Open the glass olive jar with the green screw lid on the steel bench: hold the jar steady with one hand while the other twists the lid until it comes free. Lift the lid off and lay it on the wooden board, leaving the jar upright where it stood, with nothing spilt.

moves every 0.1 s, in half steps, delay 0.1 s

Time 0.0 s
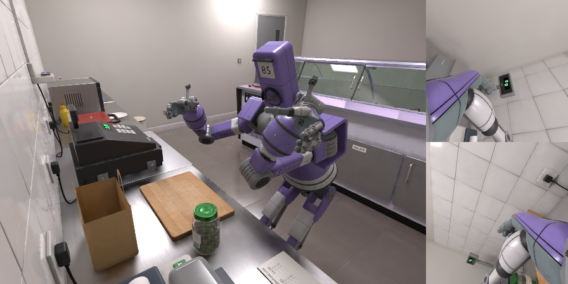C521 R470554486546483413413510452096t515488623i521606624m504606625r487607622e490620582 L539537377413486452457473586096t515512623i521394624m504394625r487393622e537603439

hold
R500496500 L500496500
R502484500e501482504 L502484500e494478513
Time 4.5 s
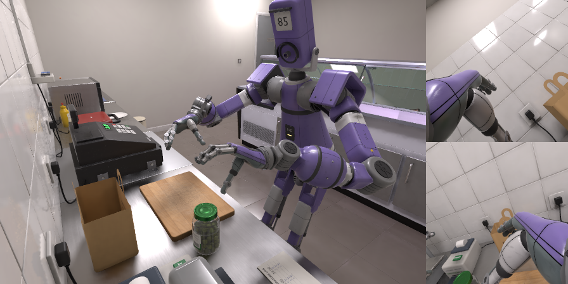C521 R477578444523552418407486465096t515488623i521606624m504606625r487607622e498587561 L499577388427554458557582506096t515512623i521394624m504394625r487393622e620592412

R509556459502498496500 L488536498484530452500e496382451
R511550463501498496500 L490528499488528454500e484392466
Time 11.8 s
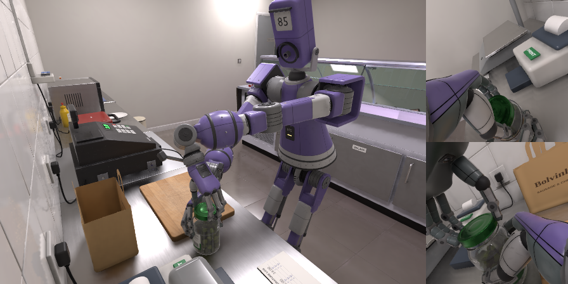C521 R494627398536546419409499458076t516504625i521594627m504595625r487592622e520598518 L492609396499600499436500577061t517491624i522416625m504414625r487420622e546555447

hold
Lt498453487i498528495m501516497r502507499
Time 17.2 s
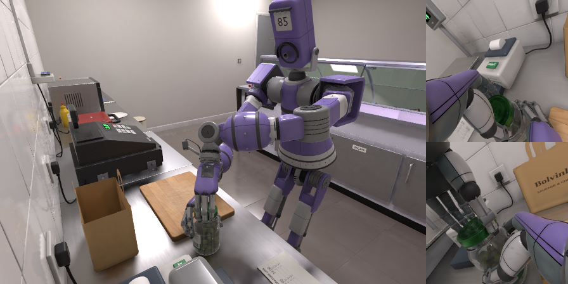C521 R494627398537546419409500458076t515504625i521595627m505595625r488592622e519598518 L492609397499600500501500600063t516492625i522415625m504413625r488418622e568551416

Rt505555484i499470497m499478497r500493500 L502500500500430498500
L502504500500444498500
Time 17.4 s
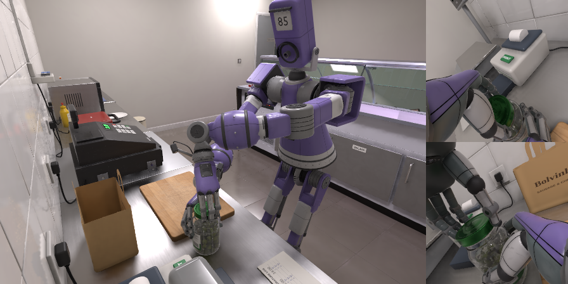C521 R493627398537546419409500459076t515504625i521595627m505595625r488592622e520597518 L492609397499600500470500595063t517492625i521416625m504413625r488418622e560551424

L502502500500462498500t498480498r501503499
Rt504557483i499472497m500477497r500492500 L504498501500476498500
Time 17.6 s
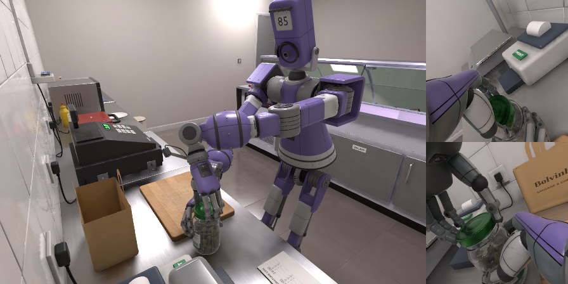C521 R493627398536546419409499459074t516503624i521591626m504594625r488591621e520597518 L492609397500600500450500586063t517492625i521416625m504413625r488418622e553553432

L502496502
L500494502t497479498r500502500
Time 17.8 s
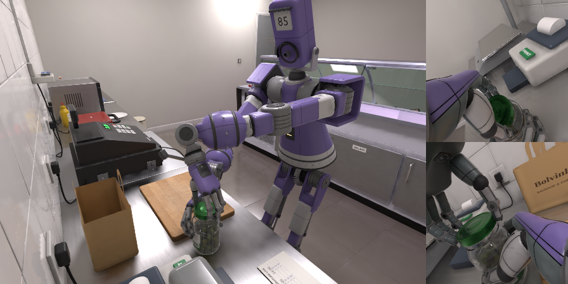C521 R493627398536547419409499459074t516503624i521591626m504593625r487591621e520597518 L492609397500600500441500581063t517493625i522416625m504414625r488419621e550553438

Rt504559482i500471497m501477497 L500492500
L500494500
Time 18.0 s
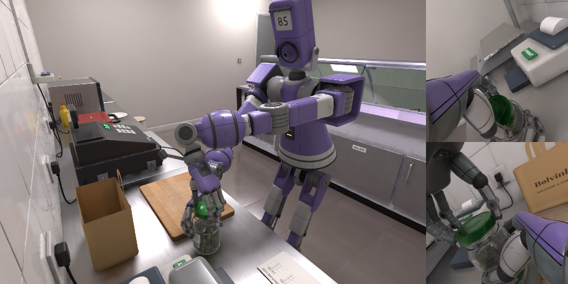C521 R493627398536547419409499459074t516503624i520591625m504593625r487591621e520597518 L492608397500600500440500580063t517493625i522416625m504414625r488419621e549553439

L500496502
hold
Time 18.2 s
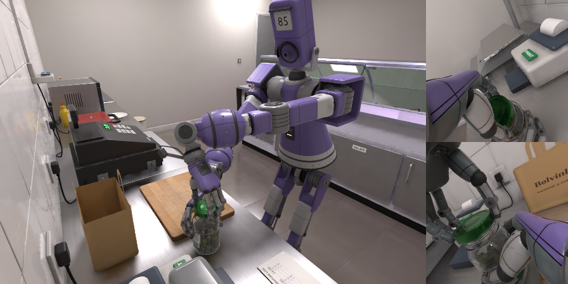C521 R493627398536547419409499459075t516503624i521592625m504593625r487591621e520597518 L492608397500600500440500580063t516493625i522416625m504414625r488419621e549553439

hold
Ri499469497m500476497
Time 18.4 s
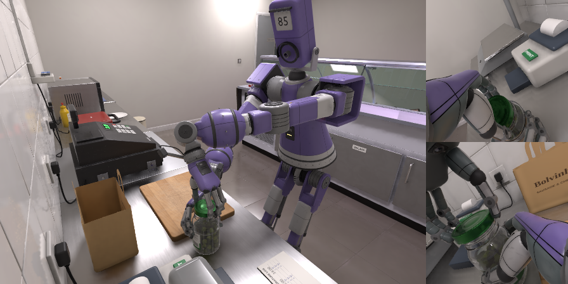C521 R493627398536547419409499459075t516503624i521592625m504593625r487591621e520597518 L493607397501600500440500580063t515493624i521416625m504413625r488418621e549553439

hold
hold
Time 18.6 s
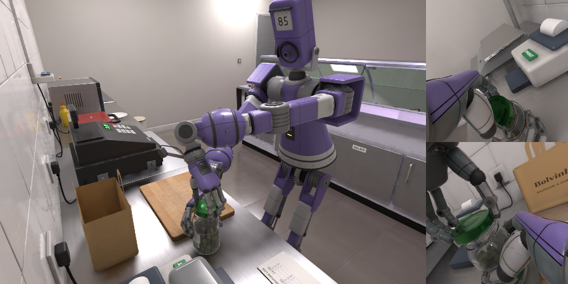C521 R493627398536547419409499459075t516503624i521592625m504593625r487591621e520597518 L493607397501600500441500580063t514493624i521416625m504413625r488418622e549553439

hold
hold
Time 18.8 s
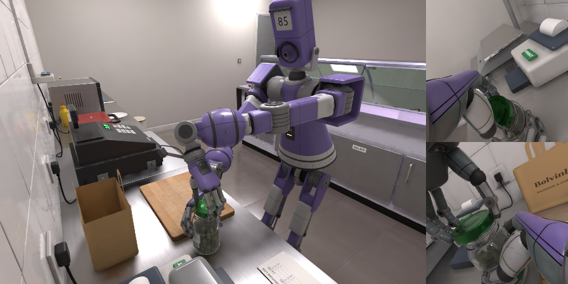C521 R493627398536547419409499459075t516503624i520592625m504593625r487591621e520597518 L492607397501600500441500581063t514493624i521416625m504413625r488418622e549553439

hold
hold
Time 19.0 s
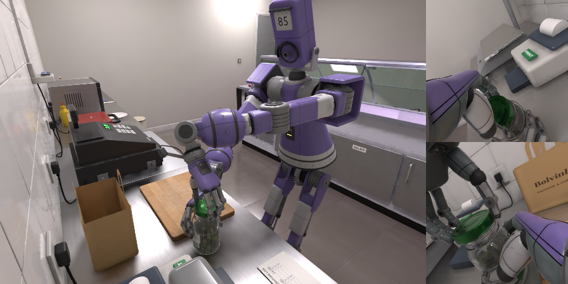C521 R493627398536547419409499459075t516503624i520592625m504593625r487591621e520597518 L492607397501600500441500581063t514493624i521416625m504413625r488418622e549553439

Rt503556484r501492500 L500484502500502500500
Rt502551490i500475500m501482499r501495501 L497468506500504500500
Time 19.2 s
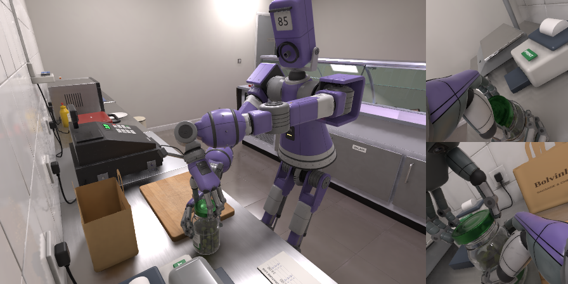C521 R493627398536547419409499459075t516503624i520592625m504593625r487591621e520597518 L492607397501600501441500581063t514493624i521416625m504413625r488418622e549553439

Rt500522501i500493502m500496501r501503501 L495468511500506502500
Rt499492501i500508501m500510501r501510501 L494480515500508500500
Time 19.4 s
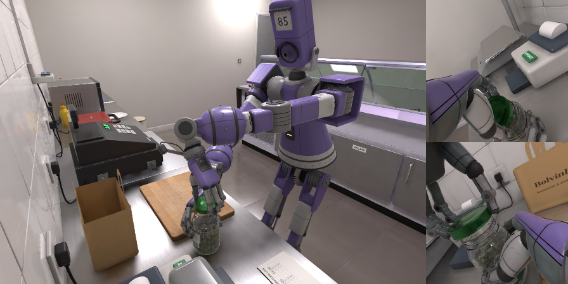C521 R493627398536547419409499459075t516503624i521592626m504593625r487591621e520597518 L492604397500600500442500581062t514493624i521417625m504413625r487418622e550551437

Rt499486498i500512498m500512500r500514500 L492482515500510500500
R498500502t499483496i501511497m500513499r500512499 L490482515500510500500
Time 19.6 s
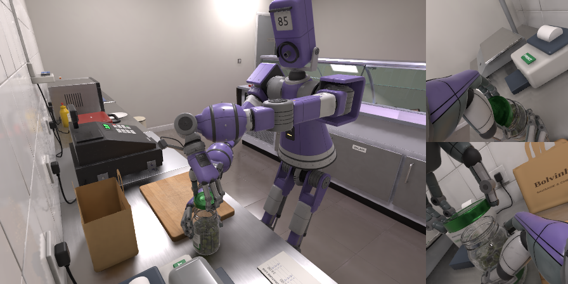C521 R493627398536546419409499459080t516502626i521597626m504596626r488595622e520597518 L492602399500600500444500583062t514493624i521417625m504413625r487418622e551550436

R494492517t500490497i501508497m500505499 L492486517502510500500
R485480536t500497499i500506498 L489488523502510500500
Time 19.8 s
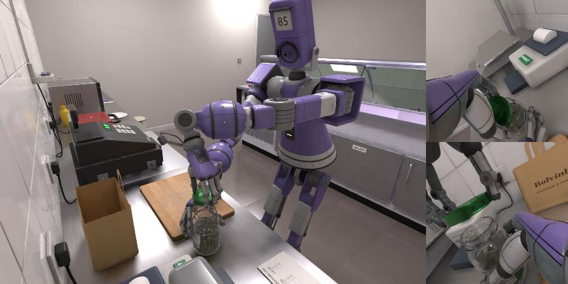C521 R493627398536546419409499459096t515490624i521602625m504606625r488605622e519597518 L490600401500600500448500585062t514493624i521417625m504413625r487418622e552548435

R474470559502502500500i500502499 L486492528500512500500e498488500
R470464577 L484498534500514500500
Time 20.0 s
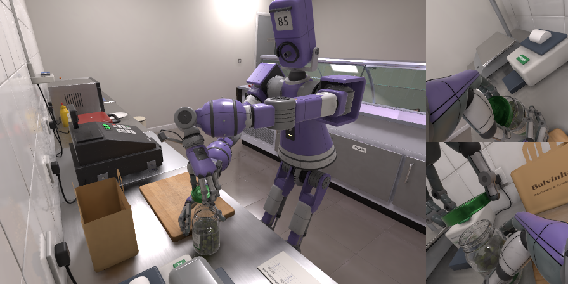C521 R492625402536546419409499459096t515487622i521606624m504607625r488607621e517598523 L489598403500600501451499587062t514493624i521417625m504413625r487418622e552548435

R468460593506504503500i500499500 L484500534500516500500t501479498i498511499m501507500r501503500
R464456604509506505500 L484500534500516500500
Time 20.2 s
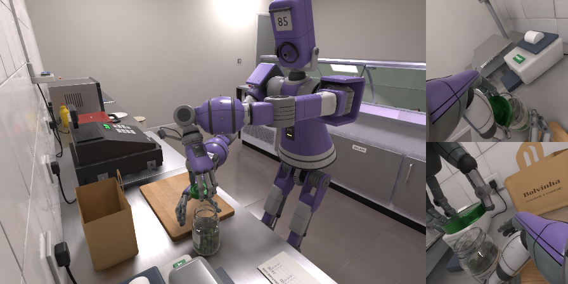C521 R488621410535547419408500460096t515487623i521606624m504607625r488607621e514600531 L488598406500600501455500589062t514493624i521417625m504413625r487418622e552546435

R467462613511508507500 L484506534500514500500
R469466615513510508500 L484514532500512500500
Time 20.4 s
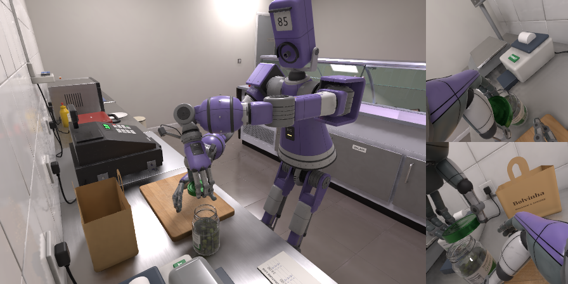C521 R484616421532551420407499462096t515487623i521606624m504607625r488607621e510601541 L486598410500600500461500592062t515493624i521417625m504413626r487418622e551546435

R469468617515512508500 L484518530500512500500
R469468615515512508500 L486520528500512500500
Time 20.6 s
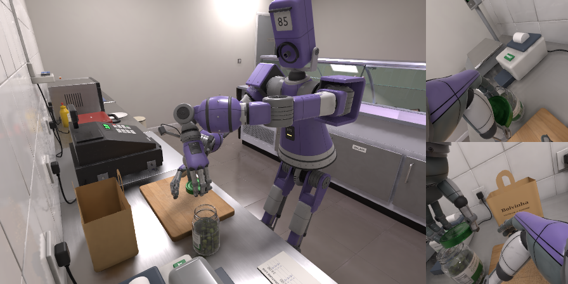C521 R481613433527555421406498466096t515487623i521606624m504607625r488607621e508601552 L484599413500600500465500594062t515493624i521417625m504413626r487418622e551547436

R471470613515514510500 L486520528500510500500
R471472613515514510500 L484524530500510500500
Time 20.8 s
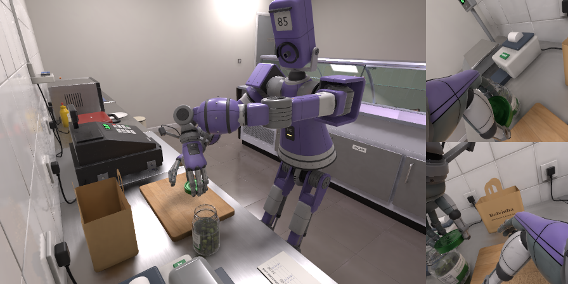C521 R477609446521560423404496471096t515487623i521606624m504607625r488607621e506599562 L482602417500600500469500595062t515493624i521417625m504413626r487418622e550548437

R471474615517516510500 L481548540500514500500
R473474616517516510500 L476572549500518500500
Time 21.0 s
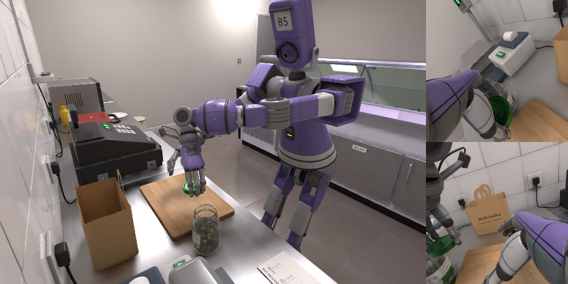C521 R474607458514565425403494476096t515487623i521606624m504607625r488607621e505596572 L481604420501600500473500596062t515493625i521417625m504413626r487418622e549550439

R477478604513514510500 L478590546500516502500
R479482584511512509500 L484592534500510502500
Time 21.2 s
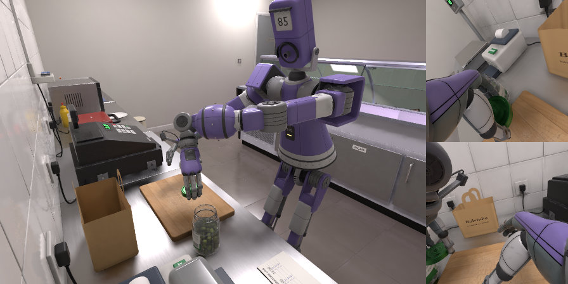C521 R470604470507570429402491482096t515487623i521606624m504607625r488607621e505592581 L478612425501600500480500598062t515493625i521417625m504413626r487418622e547554443

R484488562509510507500 L489584521502506500500
R491490539505506505500 L493564511500504500500
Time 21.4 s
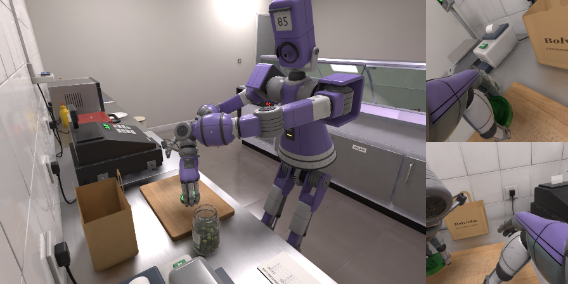C521 R468602480501573431402488486096t515487623i521606624m504607625r488607621e506588589 L476622429500600500483500599062t515493625i521417625m504413626r487418622e546560447

R495496520 L497548506
R497500508 L500536502
